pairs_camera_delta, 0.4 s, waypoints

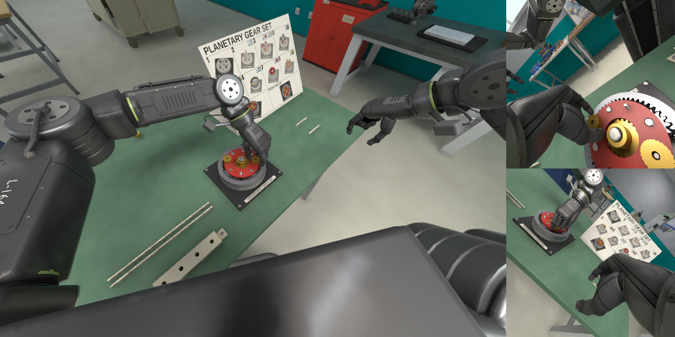R 266 -81 417, 0 54 84, -74 -57 36, 25, tips 12 13 105, 12 66 106, 5 36 62, -9 33 55, -18 33 50. L 8 -25 501, 1 56 83, -80 -50 34, 17, tips 13 -19 105, 13 -59 105, 6 -36 61, -8 -34 52, -18 -32 48. Base. Head -13 57. Camera 488, 0 -54 -84

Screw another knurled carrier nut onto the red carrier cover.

R: position x=+0 y=+0 z=+0 grip=+1 thumb thumb_x=+0 thumb_y=+1 thumb_z=+0 index index_x=+0 index_y=-1 index_z=+0 middle middle_x=+0 middle_y=+1 middle_z=+0 ring ring_x=+0 ring_y=+0 ring_z=+0 little little_x=+0 little_y=+0 little_z=+0 | L: position x=-7 y=-15 z=-17 grip=+6 thumb thumb_x=+0 thumb_y=+6 thumb_z=+0 index index_x=+0 index_y=-6 index_z=+0 middle middle_x=+0 middle_y=+0 middle_z=+0 ring ring_x=+0 ring_y=+0 ring_z=+3 little little_x=+0 little_y=+0 little_z=+2 | base forward=+0 left=+0 turn_left=+0.0 | head pan=+0.2 tilt=-0.1
